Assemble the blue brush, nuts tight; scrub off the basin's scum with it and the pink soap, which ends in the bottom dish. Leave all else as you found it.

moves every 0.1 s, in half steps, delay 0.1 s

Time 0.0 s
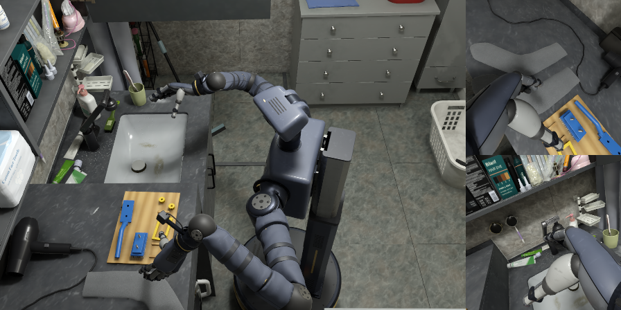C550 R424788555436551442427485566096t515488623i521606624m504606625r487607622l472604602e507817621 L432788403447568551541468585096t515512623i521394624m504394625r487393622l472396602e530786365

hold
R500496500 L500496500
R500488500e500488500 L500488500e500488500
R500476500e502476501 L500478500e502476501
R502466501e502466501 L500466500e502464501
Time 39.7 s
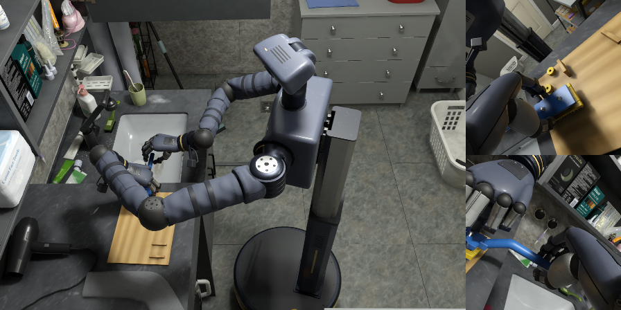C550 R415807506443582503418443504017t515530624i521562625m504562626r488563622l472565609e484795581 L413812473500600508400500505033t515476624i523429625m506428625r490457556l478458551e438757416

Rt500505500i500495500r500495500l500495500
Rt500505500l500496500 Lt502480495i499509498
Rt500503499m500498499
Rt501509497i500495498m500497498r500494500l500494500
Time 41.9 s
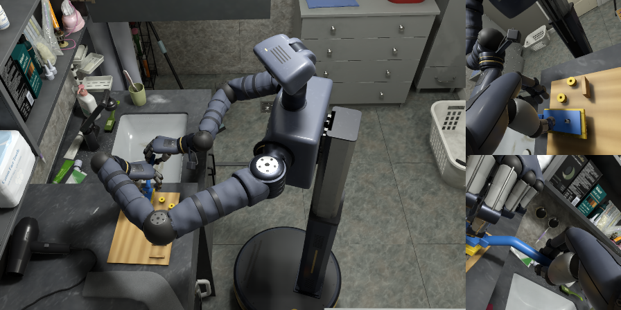C550 R414810506443582503418443504000t515538624i521553625m504552625r487552621l473551609e484796581 L418806472500600505409502459033t515477624i524429625m506429626r490460565l478461559e443755404

Rl500508500
Ri500502501
L503500499500498500500
Rt500498500i500502500m500502500r500502500l500504500 L504500499500490500500
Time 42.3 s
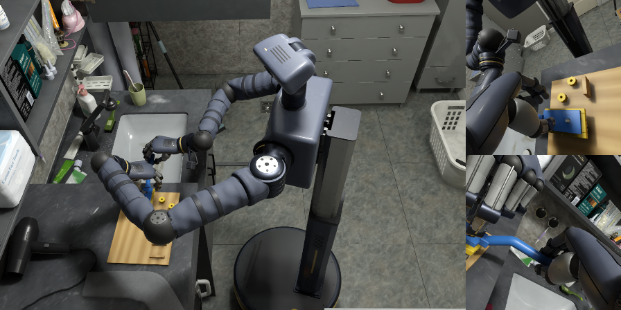C550 R414810506443582503418443504003t515538624i521556625m504556625r487557621l473557609e484796581 L418806472500600505409502459034t515478625i524429625m506429626r490460566l478461559e443755404

Rt500495500i500505500m500505501r500505500l500506500 L506500500498480499500
R502498501t500492500i500507500m500507500r500506500l500507500 L513500498498464499500
R504496499m500505500r500505500 L518502496498448499500
R509492499m500503500 L523502495497436497500
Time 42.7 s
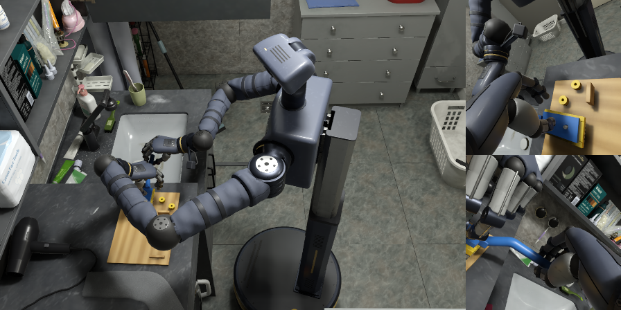C550 R414810506443582503418443504014t515533624i521561625m504562625r487562621l473564609e484796581 L420806472499600504419502441034t515478625i524429625m506429626r490460566l478461559e446755400

R511488500 L525502496497432497500e546494440
R511488500i500501500 L525502496498434499500e549492445
R508490501 L522500497498440499500e544494452
R504494499 L515500499499454497500e535498468
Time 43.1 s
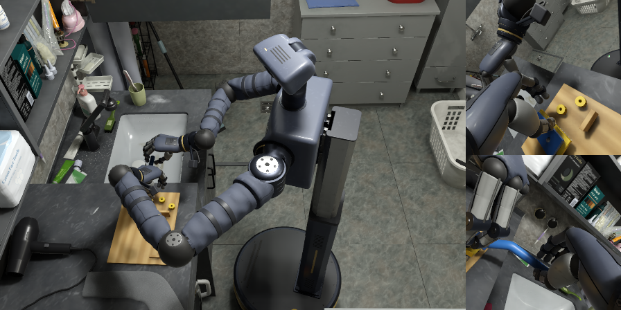C550 R416807506443582503418443504018t515530624i521563625m504563625r487563621l473566609e484796581 L425807471499600501456501410034t515478625i524429625m506429626r490460566l478461559e455754388

R502498501t500503500i500496500m500496500r500497500l500496500 L509502499499470497500e522498480
Rt500504500i500495500m500495500r500496500l500495500 L504502499500486500500
Ri500495500r500496500l500495500
Rt500504500i500496500m500496500r500496500l500496500 L502498501500500500500
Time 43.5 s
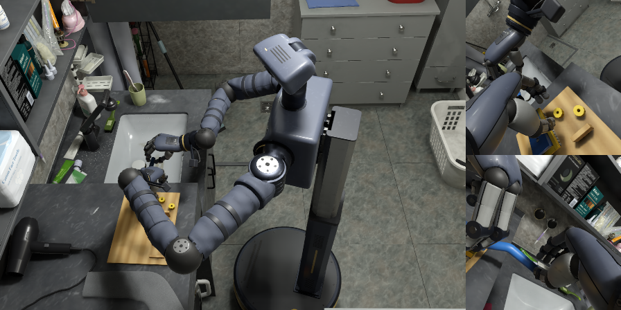C550 R417807506443582503418443504012t515533624i521560625m504560625r487561621l472562609e484795581 L426807471500600500474500404034t515478625i524429625m506429626r490460566l478461559e460754383

Rt500503500
Rt500501500m500499500 L500500500
Rt501506498i500496498m500498499r500499500
Rt500501500i500498500m500499500
Rt500506498i500496499m500498499
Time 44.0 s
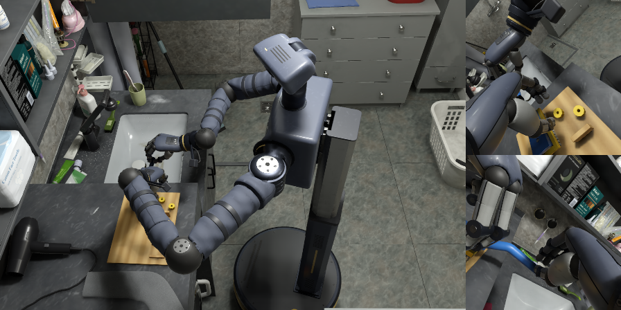C550 R417807506443582503418443504003t516538623i521555625m504556625r487557621l472559609e484795581 L426807471500600500474500404034t515478625i524429625m506429626r490460566l478461559e460754383

Rt501509497i499495499m500497499
Rt500499501i500502500m500501500
hold
Rm500502501
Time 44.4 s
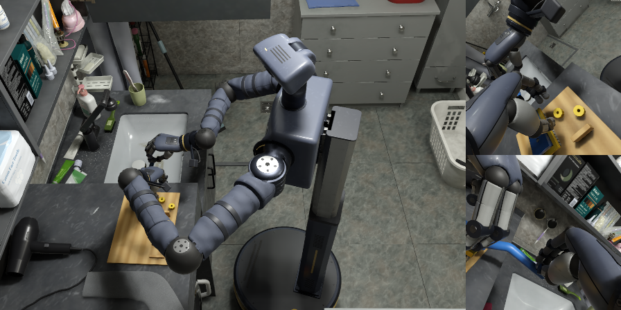C550 R417807506443582503418443504000t515541623i521554625m504555624r487557621l472559609e484795581 L426807471500600500473500404034t515478625i524429625m506429626r490460566l478461559e460754383

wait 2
R502498501t500491500i500509500m500509500r500509500l500507500
R503496499t500488500i500512500m500512500l500508500
R502496501r500510500l500508500
R502498501498500499500l500507500
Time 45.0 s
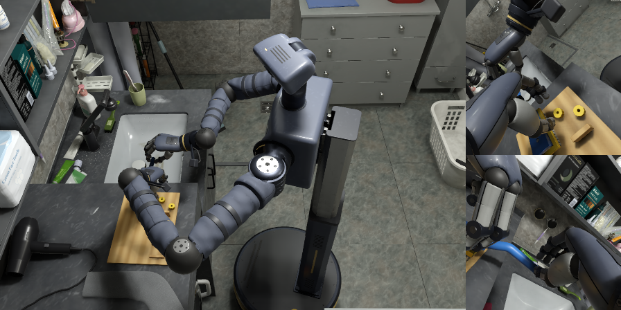C550 R417807506443582503418443504016t515532624i521563625m504563625r487563621l472564609e484795581 L426807471500600500473500404034t515478625i524429625m506429626r490460566l478461559e460754383

R503504503491500501500
R503508503482498504500
R502510505479498505500
R499512504480498503500
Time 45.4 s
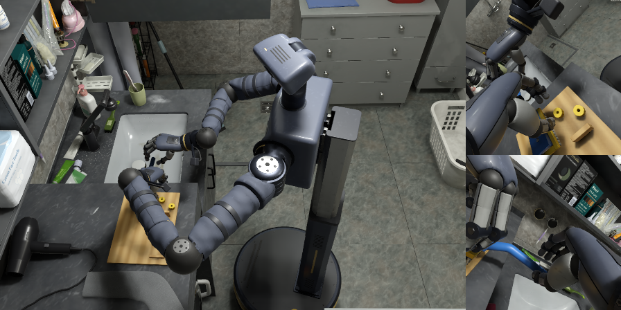C550 R417807506442581497419442508027t515526624i521568625m504568625r487568621l472570609e486797583 L426807471500600500473500404034t515478625i524429625m506429626r490460566l478461559e460754383

R494514500487500502500
R490516499
R492510497
R498504499
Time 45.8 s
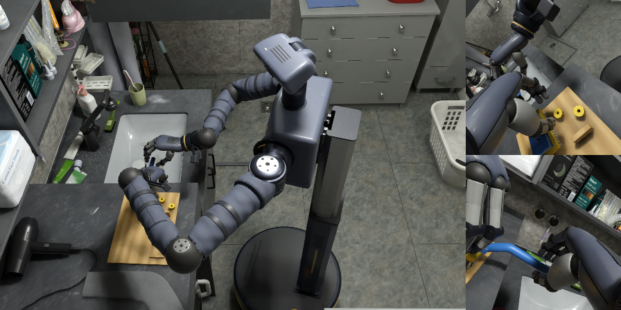C550 R416810506441580489420442513027t515526624i521568625m504568625r487568621l472571609e489801584 L426807471500600500473500404034t515478625i524429625m506429626r490460566l478461559e460754383

hold
Rt500504500i500497500m500496500r500496500l500496500
Rt500505500i500496500m500495500l500495500
Rr500496500l500495500
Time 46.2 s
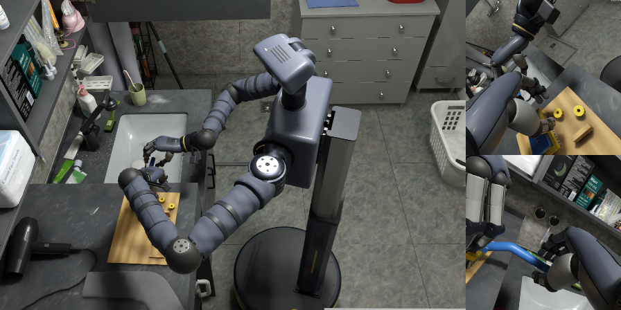C550 R416810506441580489420442513026t515526624i521568625m504568625r487568621l472570609e489801584 L426807471500600500473500404034t515478625i524429625m506429626r490460566l478461559e460754383

Rt500504500i500496500m500495500r500495500l500494500
Rt500504500i500496500m500495500l500494500
Ri500496500m500495500r500495500l500494500
Rt500502500i500496500m500498500r500495500
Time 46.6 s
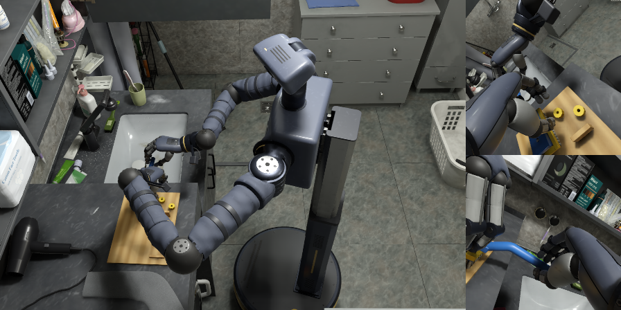C550 R416811506441580489420442513015t515532624i521563625m504561625r487562621l472562609e489801584 L426807471500600500473500404034t515478625i524429625m506429626r490460566l478461559e460754383

R500500500t500499500i500496501m500500499
Ri500496500
Rt500508498i500498499m500497499r500499500l501498500
Rt501516495i499496497m500496499r500498499
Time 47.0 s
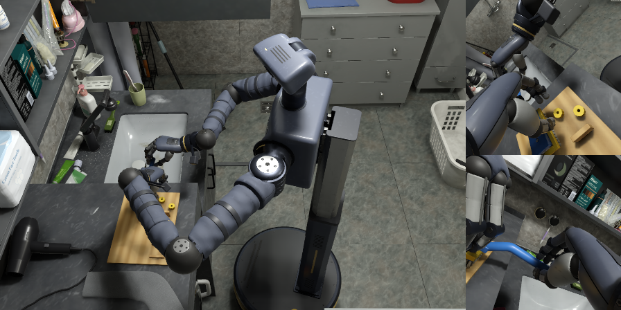C550 R416810506441580489420442513014t515530625i521559626m504560625r487557622l472559609e489801584 L426807471500600500473500404034t515478625i524429625m506429626r490460566l478461559e460754383

Rt502520493i499494497m500495498
Rt502518494m500495498r501497499l500499500
Rt501516495i500492497
hold
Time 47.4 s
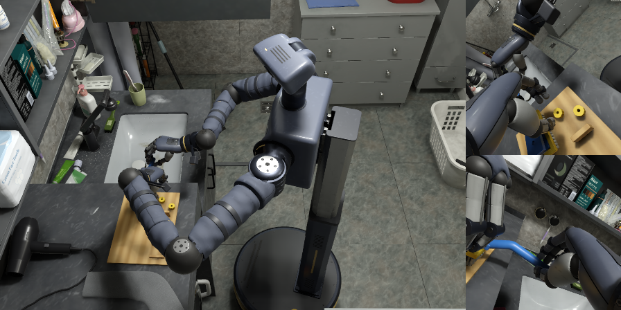C550 R416811506441580489420442513010t516535624i521560625m504559625r487557621l473557609e489801584 L426807471500600500473500404034t515478625i524429625m506429626r490460566l478461559e460754383

hold
R500498500504500501500
R501494498506500502500
R501492496509500503500e489488496
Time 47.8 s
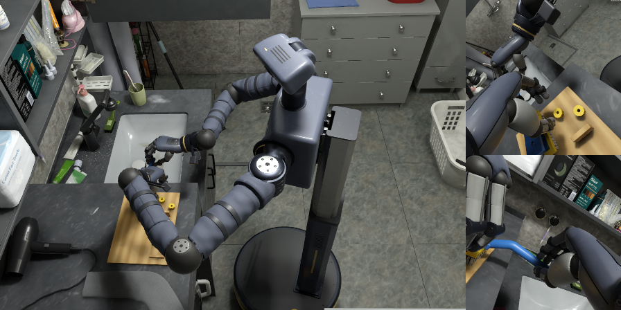C550 R416810506440580490420441512010t516534624i521560625m504559625r488557621l473557609e489801584 L426807471500600500473500404034t515478625i524429625m506429626r490460566l478461559e460754383

R503488497511500504500e487484495
R503488497515500505500
R503488497516500503500
R501488496516500503500
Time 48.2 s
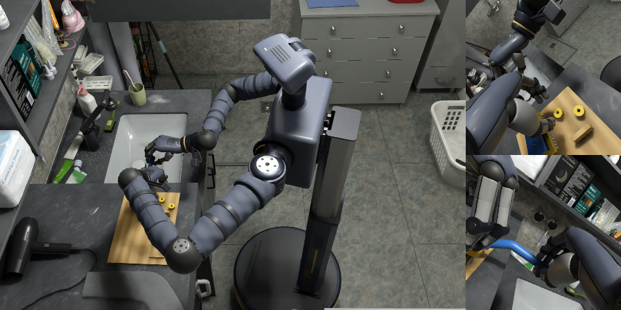C550 R416808505438578497422438507010t516534624i521560625m504559625r488557621l473557609e487798583 L426807471500600500473500404034t515478625i524429625m506429626r490460566l478461559e460754383

R502490494513500505500
R503494497509500503500
R503496499
R501496498502500501500
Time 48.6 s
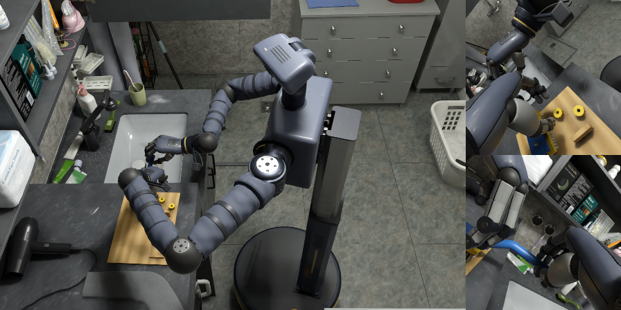C550 R417806505436577505423436501010t516534624i521560625m504559625r488557621l473557609e485796581 L426807471500600500473500404034t515478625i524429625m506429626r490460566l478461559e460754383

hold
hold
hold
L500514500
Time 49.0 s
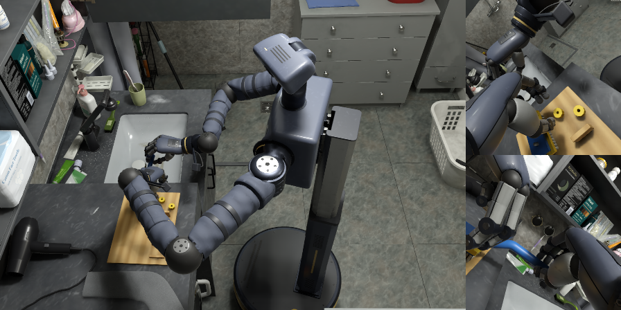C550 R417806505436577505423436500010t516534624i521560625m504559625r488557621l473557609e484796581 L426807471500600500473500404034t515478625i524429625m506429626r490460566l478461559e460754383

L502530501
L502542501
Rt499515495m501494498r500498499 L500542500
L500540500
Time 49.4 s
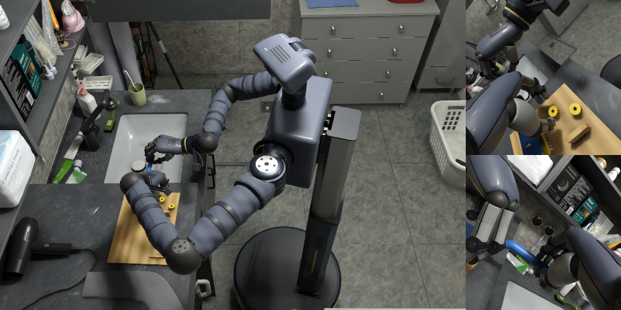C550 R417806505436577505423436500010t516534624i521560625m504559625r488557621l473557609e484796581 L426813471500600500473500404034t515478625i524429625m506429626r490460566l478461559e460755383

L500532500
L500520500
hold
hold
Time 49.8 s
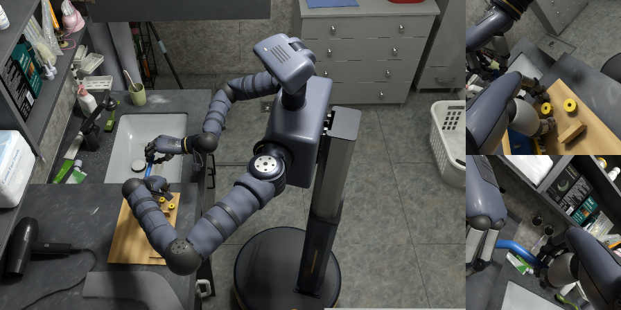C550 R417806505436577505423436501010t516534624i521559625m504559625r488556621l473557609e484796581 L426819471500600500473500404034t515478625i524429625m506429626r490460566l478461559e459757384

Lt500495500i500503500m500505500
Lt500494500i500511500m500506500
Lt500494500m500506500
Lt500495500i500505500m500506500
Lt500495500i500502500
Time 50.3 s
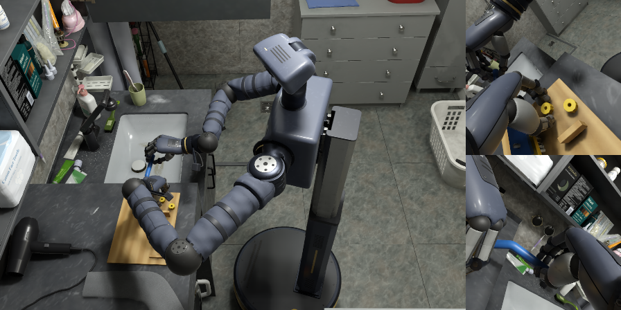C550 R417806505436577505423436501010t516534624i521559625m504559625r488556621l473557609e484796581 L426819471500600500473500404022t515472625i524437625m506435626r490460566l478461559e459757384

Lt500500499m500501500
Lt501493498i499505499m500503498r500500499
Lt501487496i499508498m500506497r500500497l501500497
Lt502483495i499509497m500507496
